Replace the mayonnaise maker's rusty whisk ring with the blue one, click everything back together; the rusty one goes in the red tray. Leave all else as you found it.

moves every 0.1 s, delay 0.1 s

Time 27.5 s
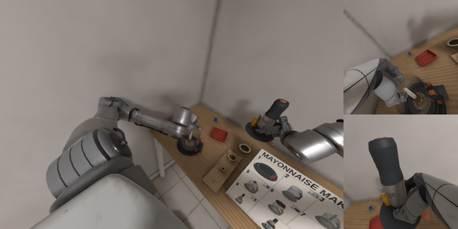C540 R607603346474569568593498538038t514523634i526575635m508577635r489547560e631572222 L528636374503600505451506413027t515471634i525428636m507428635r489456572e425582357

Rt499537487 L500533498e504521492
Rt499537487m499481493 L500532498
Rt499537487 L499527498
Rt499537487 L499521498
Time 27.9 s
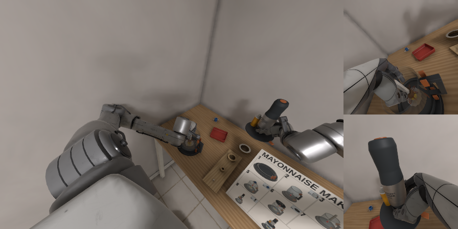C540 R607603346474569568593498538038t514523634i526575635m508577636r489547560e631572222 L528652374503600506451507413027t515471634i525428636m507428635r489456572e425591353

Rt499537487 L500515498
Rt499537487 L500510498
Rt500537487
Rt500537487
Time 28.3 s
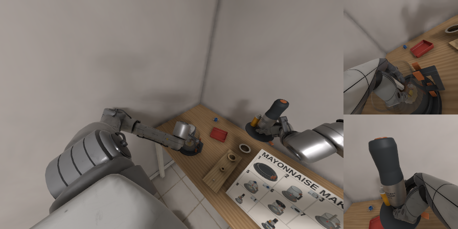C540 R607603346474569568593498538038t514523634i526575635m507577636r489547560e631572222 L528657374503600506451507413026t515471634i525428636m507428635r489456572e426595351

Rt500537487 L499499499
Rt500537487
Rt500537487 Lt500499500i500502500m500501500
Rt500537487 Lt501496500i500506500m500504500
Rt500537487
Rt500537487 Lt501496500i500506499m500504500
